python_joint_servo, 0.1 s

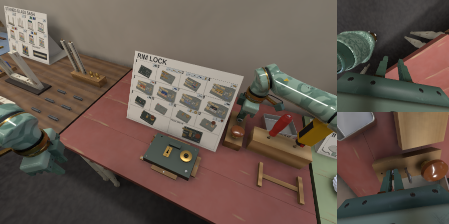R joints 74 40 -73 69 -134 95 113, 586 -303 58, 4 7 -100, -90 43 0, 8. L joints 68 77 -78 128 -136 95 -52, 363 333 96, 1 0 -100, 97 24 1, 28. Torso joints 292. Base. Head 0 48. Camera 163 0 566, 67 0 -74, 0 -100 0
right.servo_j([1.286, 0.705, -1.271, 1.208, -2.338, 1.664, 1.974])
right.gripper.move(0.008)
left.servo_j([1.185, 1.335, -1.366, 2.231, -2.380, 1.663, -0.915])
left.gripper.move(0.028)
torso.move(0.292)
base.move(0.000, 0.000, 0.000)
head.move(0.000, 0.838)

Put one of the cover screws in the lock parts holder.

right.servo_j([1.286, 0.703, -1.271, 1.204, -2.338, 1.664, 1.973])
right.gripper.move(0.022)
